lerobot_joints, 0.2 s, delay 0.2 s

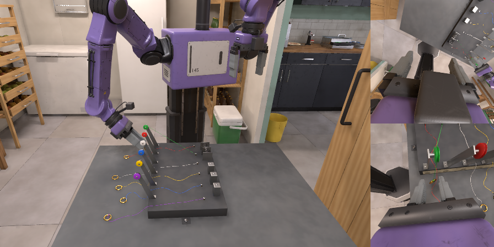R joints 139 30 -43 129 86 -66 3, 299 -349 896, 33 63 -70, 94 -29 17, 34. L joints 155 5 49 93 3 -88 77, 424 -4 1181, 0 0 -100, 0 -100 0, 94. Torso joints 787. Base. Camera 1078 -482 1376, -83 33 -45, 36 93 2
{"right_j1.pos": 138.8, "right_j2.pos": 29.9, "right_j3.pos": -42.9, "right_j4.pos": 128.5, "right_j5.pos": 86.3, "right_j6.pos": -65.6, "right_j7.pos": 2.7, "right_grip.pos": 36, "left_j1.pos": 154.9, "left_j2.pos": 4.6, "left_j3.pos": 48.8, "left_j4.pos": 93.5, "left_j5.pos": 3.2, "left_j6.pos": -87.7, "left_j7.pos": 77.4, "left_grip.pos": 100, "t1.pos": 786.7, "forward.pos": 0.0, "left.pos": 0.0, "turn_left.pos": 0.0}

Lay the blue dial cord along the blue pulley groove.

{"right_j1.pos": 136.5, "right_j2.pos": 23.1, "right_j3.pos": -44.0, "right_j4.pos": 118.2, "right_j5.pos": 82.1, "right_j6.pos": -67.0, "right_j7.pos": 15.2, "right_grip.pos": 36, "left_j1.pos": 154.7, "left_j2.pos": 4.7, "left_j3.pos": 48.7, "left_j4.pos": 93.4, "left_j5.pos": 3.1, "left_j6.pos": -87.7, "left_j7.pos": 77.2, "left_grip.pos": 100, "t1.pos": 786.7, "forward.pos": 0.1, "left.pos": 0.0, "turn_left.pos": 0.0}
